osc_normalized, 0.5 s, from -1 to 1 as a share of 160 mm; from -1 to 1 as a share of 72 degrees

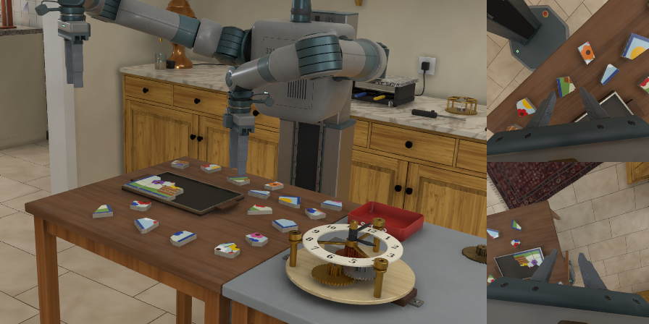R 618 -401 283, 0 0 -100, -46 -89 0, 53. L 369 -17 48, 1 0 -100, 62 78 1, 61. Base. Camera 1874 923 607, -82 -50 -29, -53 85 4

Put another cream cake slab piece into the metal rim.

[0.000, 0.000, 0.000, 0.000, 0.000, 0.000, 0.17, -0.006, 0.002, -0.009, 0.000, 0.000, 0.000, 0.03, 0.000, 0.000, 0.000]
